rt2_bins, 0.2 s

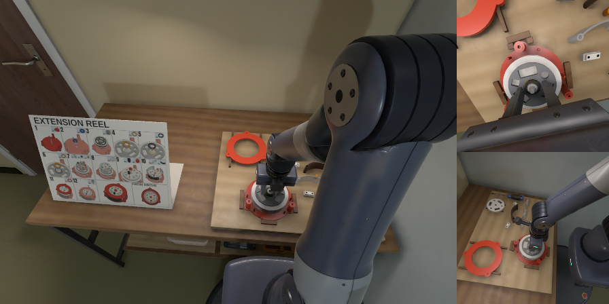R 373 47 874, 0 0 -100, 1 -100 0, 40. Base. Camera 16 159 1511, 62 5 -78, 7 -100 0

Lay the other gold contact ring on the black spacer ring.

0 128 128 130 128 128 128 162 128 128 128
